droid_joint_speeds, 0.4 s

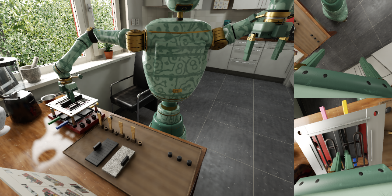R joints 88 128 -112 100 110 -71 27, 94 -653 140, 0 0 -100, 59 81 0, 12. L joints 141 49 -111 110 160 -115 95, 404 232 454, 0 0 -100, 0 100 0, 110. Torso joints 355. Base. Camera 925 -272 595, -87 9 -49, 11 99 0

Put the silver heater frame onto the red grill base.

[0.03, -0.04, -0.09, -0.04, -0.04, 0.08, -0.02, 1.00, 0.00, 0.00, 0.00, 0.00, 0.00, 0.00, 0.00, 0.00, 0.000, 0.000, 0.000, 0.000]
